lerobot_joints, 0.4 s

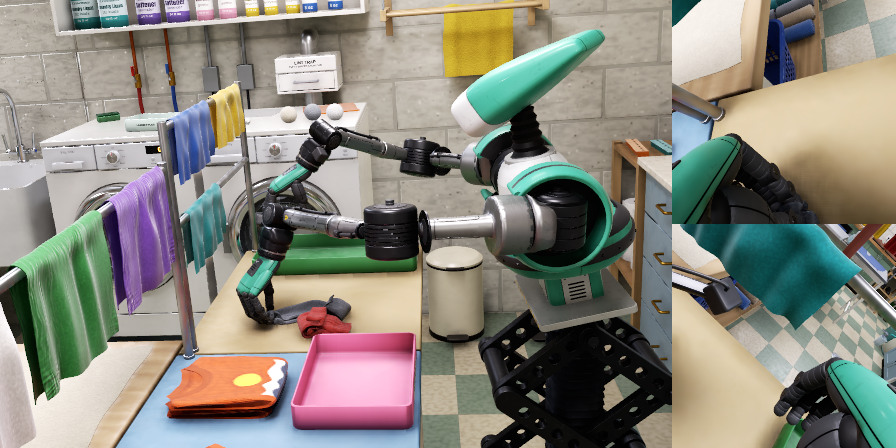R joints 92 52 -63 102 65 -83 40, 586 -199 160, 0 1 -100, 100 10 0, 33, tips 15 23 124, 21 71 125, 4 71 125, -13 71 121, -27 73 109. L joints 103 11 -98 65 73 -80 83, 627 16 16, -22 -11 -97, -87 -43 25, 0, tips 16 -38 126, 22 -52 126, 5 -50 126, -12 -47 121, -28 -49 109. Torso joints 201. Base. Camera 370 1550 675, 6 -96 -29, -100 -4 -8
{"right_j1.pos": 91.5, "right_j2.pos": 52.4, "right_j3.pos": -62.7, "right_j4.pos": 102.5, "right_j5.pos": 64.9, "right_j6.pos": -82.7, "right_j7.pos": 40.1, "right_grip.pos": 34, "right_thumb_x.pos": 15.2, "right_thumb_y.pos": 23.1, "right_thumb_z.pos": 124.1, "right_index_x.pos": 21.0, "right_index_y.pos": 71.0, "right_index_z.pos": 125.4, "right_middle_x.pos": 4.1, "right_middle_y.pos": 71.2, "right_middle_z.pos": 125.0, "right_ring_x.pos": -12.6, "right_ring_y.pos": 71.5, "right_ring_z.pos": 121.1, "right_little_x.pos": -27.3, "right_little_y.pos": 73.1, "right_little_z.pos": 109.4, "left_j1.pos": 102.6, "left_j2.pos": 11.1, "left_j3.pos": -98.2, "left_j4.pos": 64.6, "left_j5.pos": 72.7, "left_j6.pos": -80.2, "left_j7.pos": 82.6, "left_grip.pos": 0, "left_thumb_x.pos": 15.9, "left_thumb_y.pos": -37.6, "left_thumb_z.pos": 125.7, "left_index_x.pos": 22.2, "left_index_y.pos": -52.4, "left_index_z.pos": 126.1, "left_middle_x.pos": 5.0, "left_middle_y.pos": -49.7, "left_middle_z.pos": 126.4, "left_ring_x.pos": -12.5, "left_ring_y.pos": -47.0, "left_ring_z.pos": 121.3, "left_little_x.pos": -27.8, "left_little_y.pos": -48.8, "left_little_z.pos": 109.2, "t1.pos": 200.6, "forward.pos": 0.0, "left.pos": 0.0, "turn_left.pos": 0.0}

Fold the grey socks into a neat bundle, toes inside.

{"right_j1.pos": 91.6, "right_j2.pos": 52.4, "right_j3.pos": -62.7, "right_j4.pos": 102.5, "right_j5.pos": 64.9, "right_j6.pos": -82.8, "right_j7.pos": 40.1, "right_grip.pos": 35, "right_thumb_x.pos": 15.2, "right_thumb_y.pos": 23.2, "right_thumb_z.pos": 124.1, "right_index_x.pos": 21.0, "right_index_y.pos": 70.8, "right_index_z.pos": 125.3, "right_middle_x.pos": 4.2, "right_middle_y.pos": 71.5, "right_middle_z.pos": 124.9, "right_ring_x.pos": -12.6, "right_ring_y.pos": 71.5, "right_ring_z.pos": 121.1, "right_little_x.pos": -28.0, "right_little_y.pos": 73.5, "right_little_z.pos": 109.2, "left_j1.pos": 104.9, "left_j2.pos": 12.5, "left_j3.pos": -98.5, "left_j4.pos": 70.0, "left_j5.pos": 70.3, "left_j6.pos": -81.8, "left_j7.pos": 85.4, "left_grip.pos": 0, "left_thumb_x.pos": 17.3, "left_thumb_y.pos": -64.5, "left_thumb_z.pos": 114.8, "left_index_x.pos": 20.2, "left_index_y.pos": -39.6, "left_index_z.pos": 120.9, "left_middle_x.pos": 5.1, "left_middle_y.pos": -41.5, "left_middle_z.pos": 122.2, "left_ring_x.pos": -12.4, "left_ring_y.pos": -46.9, "left_ring_z.pos": 121.3, "left_little_x.pos": -27.8, "left_little_y.pos": -48.7, "left_little_z.pos": 109.2, "t1.pos": 200.5, "forward.pos": 0.0, "left.pos": -0.1, "turn_left.pos": 0.0}
